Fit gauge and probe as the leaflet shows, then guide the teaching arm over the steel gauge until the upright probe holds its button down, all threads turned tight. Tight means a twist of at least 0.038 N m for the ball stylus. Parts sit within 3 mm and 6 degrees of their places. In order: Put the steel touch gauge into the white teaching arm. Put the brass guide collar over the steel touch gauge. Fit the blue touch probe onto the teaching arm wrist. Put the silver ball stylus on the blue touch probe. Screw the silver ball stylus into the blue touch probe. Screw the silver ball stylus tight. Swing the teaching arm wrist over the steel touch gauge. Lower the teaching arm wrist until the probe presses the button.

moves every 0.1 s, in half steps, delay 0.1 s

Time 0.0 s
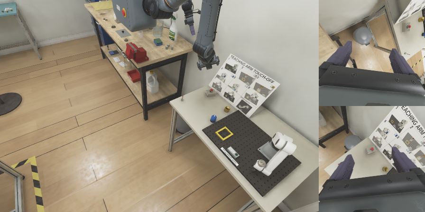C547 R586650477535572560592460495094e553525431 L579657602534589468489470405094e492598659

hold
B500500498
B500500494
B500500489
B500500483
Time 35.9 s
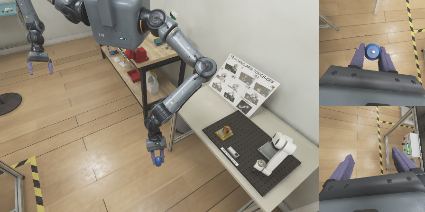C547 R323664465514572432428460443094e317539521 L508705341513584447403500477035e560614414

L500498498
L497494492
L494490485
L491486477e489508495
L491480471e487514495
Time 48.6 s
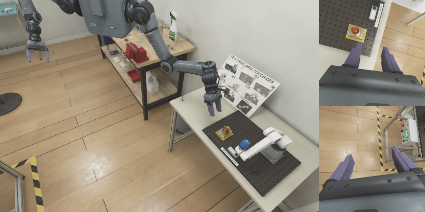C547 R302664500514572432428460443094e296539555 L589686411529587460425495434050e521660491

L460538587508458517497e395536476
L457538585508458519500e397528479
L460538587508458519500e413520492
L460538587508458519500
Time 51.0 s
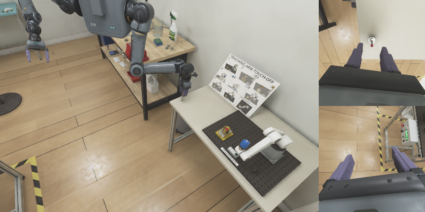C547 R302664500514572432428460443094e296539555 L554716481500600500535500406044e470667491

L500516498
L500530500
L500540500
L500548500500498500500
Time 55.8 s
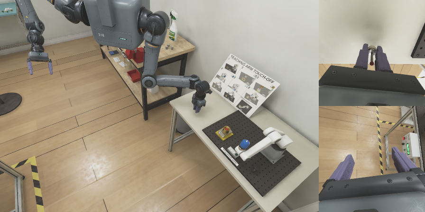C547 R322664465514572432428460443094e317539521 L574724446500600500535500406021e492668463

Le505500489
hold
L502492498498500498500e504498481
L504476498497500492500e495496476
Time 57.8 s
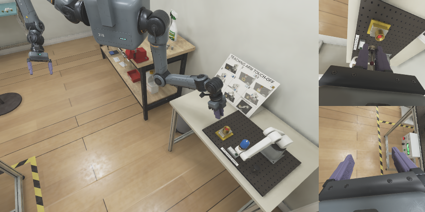C547 R322664465514572432428460443094e317539521 L598687402535592481565491576021e516669469

L521480455474420515500
L521482455476420515500
L521484457476420517500
L519486458476418519500
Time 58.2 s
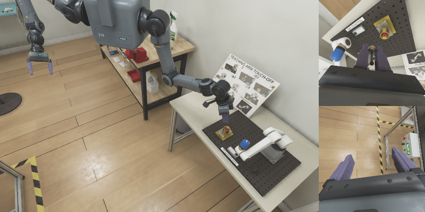C547 R323664465514572432428460443094e317539521 L603683392534593485508513599021e530666465

L519488458478418519500
L520488460478420519500
L520488460478420519500
L517488458478418519500
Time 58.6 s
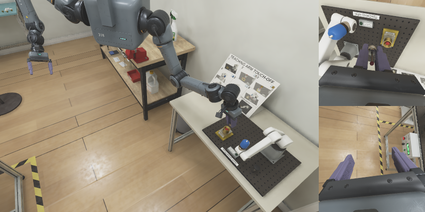C547 R322664465514572432428460443094e317539521 L607681383529595489446526580021e540660455

L517488458480418518500
L518490460482418518500
L516490462484418516500
L514492466486418516500
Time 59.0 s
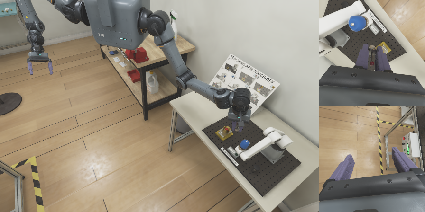C547 R322664465514572432428460443094e317539521 L611678373522597491407523527021e548653443

L513494470490416515500
L513494472494416515500
L511494473496416517500
L509496473498416516500
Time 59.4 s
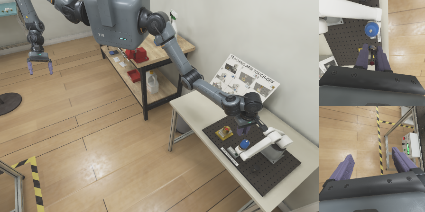C547 R322664465514572432428460443094e317539521 L614677367513599497408511462021e553642432

L509496475498418514500
L509496475498422514500
L508496479497434512500
L504496483499454508500
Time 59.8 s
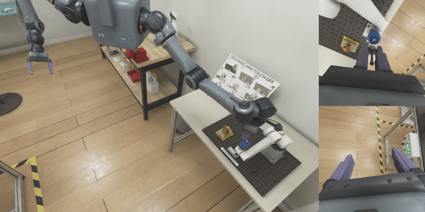C547 R323664465514572432428460443094e317539521 L616676362502600500444502417021e555629419

L501498492498472504500
hold
hold
L500502500
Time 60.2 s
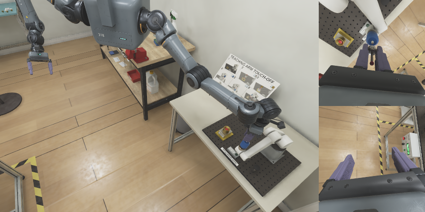C547 R322664465514572432428460443094e317539521 L616676361500600500455500411021e555627417

hold
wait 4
L500500502
hold
hold
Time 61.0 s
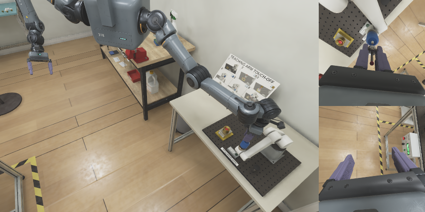C547 R322664465514572432428460443094e317539521 L616676361500600500454500411021e555627417

hold
L506502495
L509504493500498502500
L511504493
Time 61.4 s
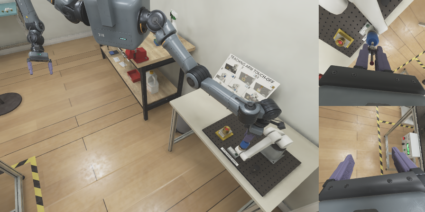C547 R322664465514572432428460443094e317539521 L617677360499600500455500411021e555625415

L509506495e501482488
L506508497e499488490
L502508498
L500508500
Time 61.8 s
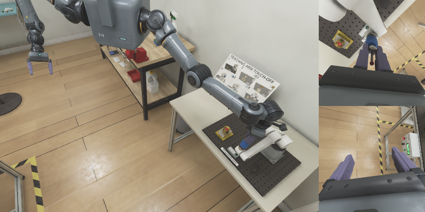C547 R322664465514572432428460443094e317539521 L618679359499600500455500411021e555622413

L498506502
L498504500
L500502498
L502502498
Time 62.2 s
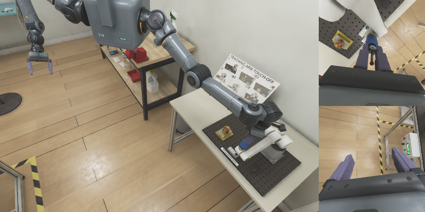C547 R322664465514572432428460443094e317539521 L618680359499600500455500411021e554622413

L504502500
L502502502
L500502502
L500504500
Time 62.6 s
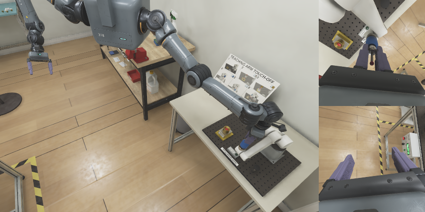C547 R322664465514572432428460443094e317539521 L618680359499600500455500411021e554622413

hold
hold
L500500500
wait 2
L500504500500548500500
L500506500500598500500
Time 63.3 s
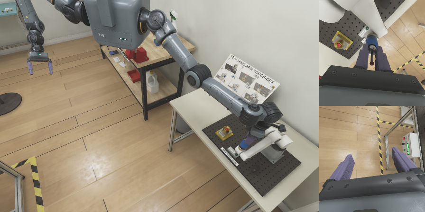C547 R322664465514572432428460443094e317539521 L618680359499600500450500413021e554624414

L500506500500612500500
L500502498498612500500
L500502498498612500500
L498502500498612500500
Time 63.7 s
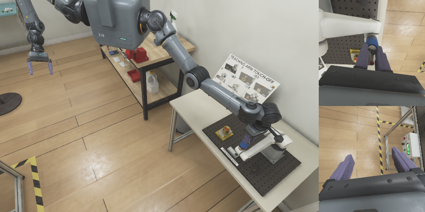C547 R322664465514572432428460443094e317539521 L618681359500600500402500481021e554630418

L498502500498612500500
L498502500500610500500
L498502500500610500500
L498502500500612502500
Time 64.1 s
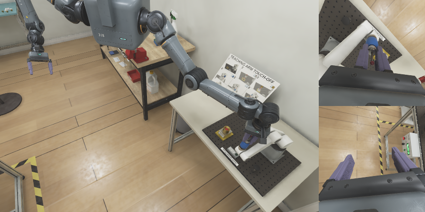C547 R323664465514572432428460443094e317539521 L618681359500600500429500571021e554634422

L498502500500612502500
L498502500498612500500
L498502500498612500500
L500502500500610502500
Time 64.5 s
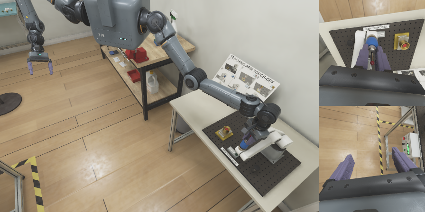C547 R323664465514572432428460443094e317539521 L618681359500600500498500600021e554635423

L500502500500610502500e516482498
L500502500498610500500
L500500500498610500500
L500500500500612502500
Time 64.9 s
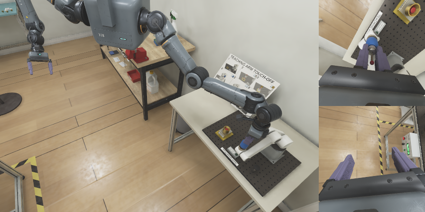C547 R323664465514572432428460443094e317539521 L618681359500600500575500566021e557631423

L500500500500612502500
L500500500500610502500
L500500500498610500500
L500500500498610500500
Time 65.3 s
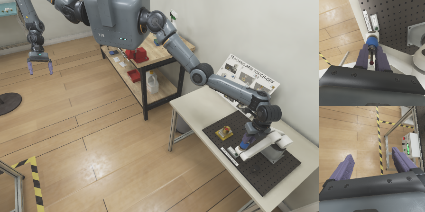C547 R323664465514572432428460443094e317539521 L618681359500600500599500486021e563624423

L500500500500612500500
L500500500500612500500
L500500500500610500500
L502500500500610500500
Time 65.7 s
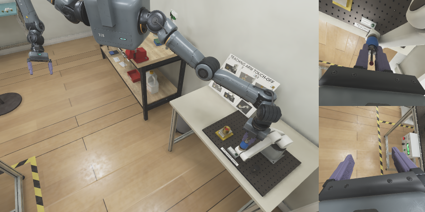C547 R323664465514572432428460443094e317539521 L618682359500600500544500410021e567615422

L502500500500612500500
L502500500500612500500
L502500500500612500500
L502498500498612500500
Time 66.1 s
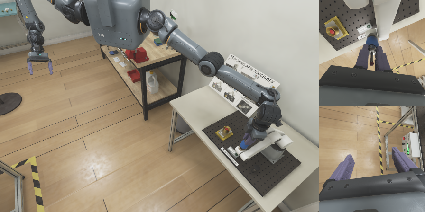C547 R322664465514572432428460443094e317539521 L618682359500600501470501405021e569609421

L502498498498612500500e502494500
L502500498498604500512
L500500498498564500500
hold
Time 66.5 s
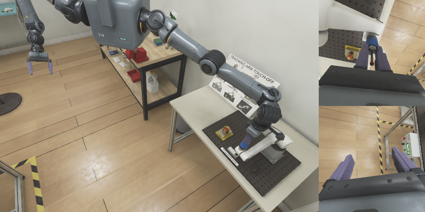C547 R323664465514572432428460443094e317539521 L618682359500600500410500457021e569608421

hold
hold
hold
L502498500500492500500
